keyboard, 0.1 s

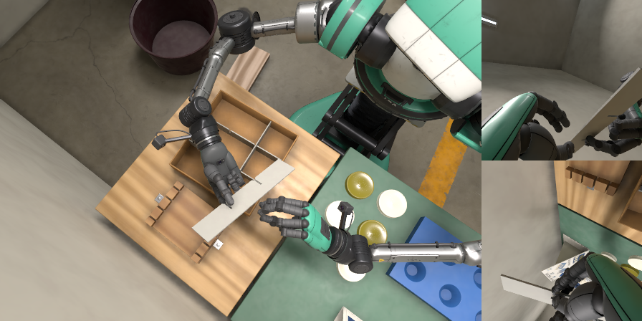R -30 701 76, 41 -49 -77, 15 87 -48, 0, tips 14 39 125, 23 52 126, 6 54 125, -10 42 57, -22 41 52. L 45 683 50, -98 17 11, 10 89 -45, 21, tips 15 -29 124, 24 -65 125, 7 -65 125, -9 -40 66, -21 -39 59. Base. Camera 990, -1 97 23, 100 1 0

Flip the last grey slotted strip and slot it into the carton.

-
